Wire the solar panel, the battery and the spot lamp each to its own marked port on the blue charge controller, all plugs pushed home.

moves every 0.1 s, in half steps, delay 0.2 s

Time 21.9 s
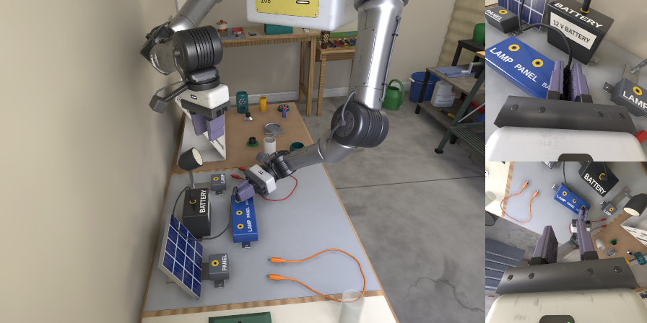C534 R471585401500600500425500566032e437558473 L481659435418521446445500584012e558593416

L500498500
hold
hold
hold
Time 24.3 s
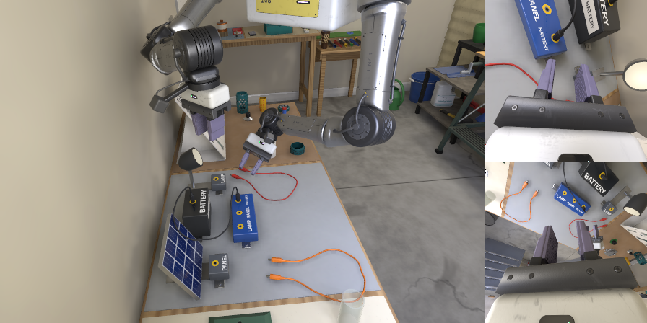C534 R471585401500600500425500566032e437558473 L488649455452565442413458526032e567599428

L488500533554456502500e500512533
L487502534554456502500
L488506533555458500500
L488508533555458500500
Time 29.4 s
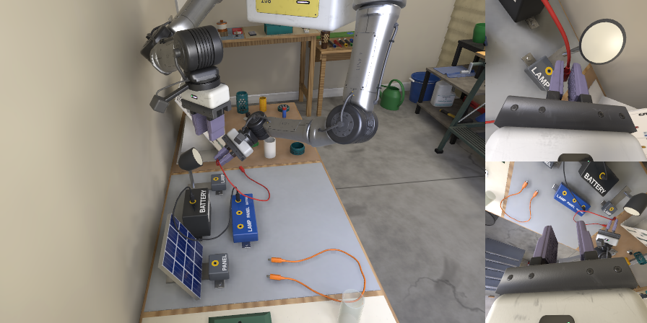C534 R471585401500600500425500566032e437558473 L464648466418546467446456572011e556597427

L493510500444538501500
L493522500457530500500
L494532498474518500500
L497524501488508499500
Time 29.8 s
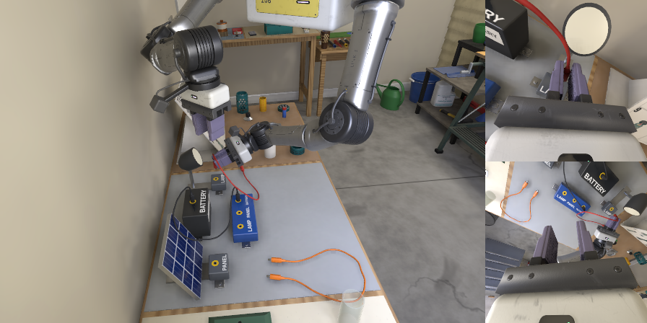C534 R471585401500600500425500566032e437558473 L462649466409533475471492595011e551595423

L499510502
hold
hold
L500508500500500500500
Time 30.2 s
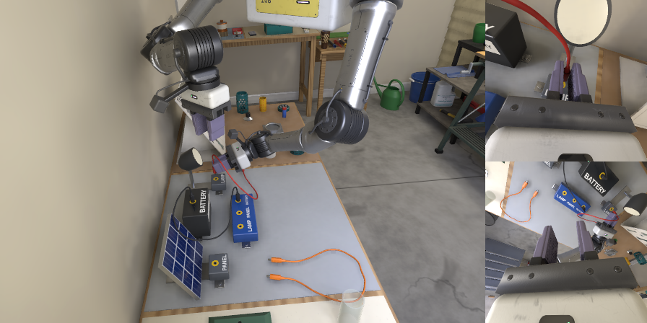C534 R471585401500600500425500566032e437558473 L462653466407531478477500597011e550595425

L501518498
L500522500
L500520500
L502516501
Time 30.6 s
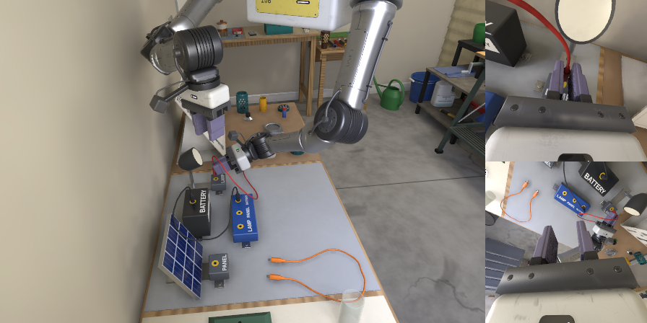C534 R471585401500600500425500566032e437558473 L462656466407531478477500597011e549595426

L506514499
L507516497
L508520498
L511524498
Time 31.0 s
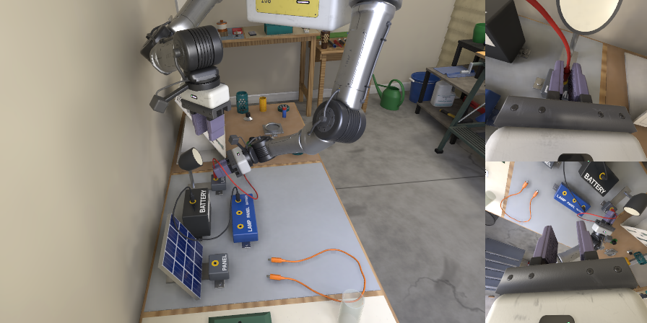C534 R471585401500600500425500566032e437558473 L462659466407530478477500597011e549596428

L511526498
L511520498
hold
hold
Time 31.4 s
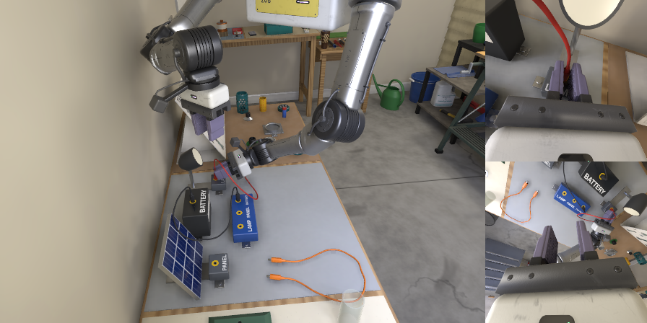C534 R471585401500600500425500566032e437558473 L462660466406528478477500597011e549596429

L506510499
L503500499e495496489
L502498501
hold
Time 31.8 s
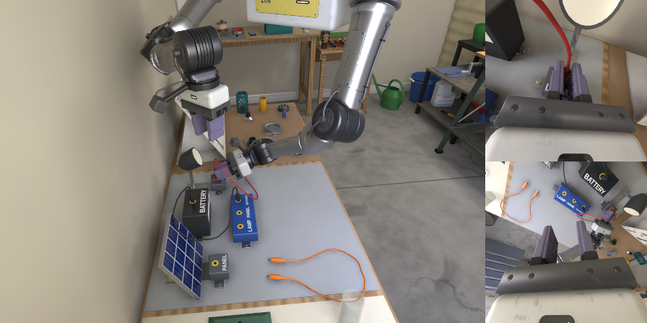C534 R471585401500600500425500566032e437558473 L462660466407530478477500597011e549596428

hold
hold
L503498499500500500514
hold
hold
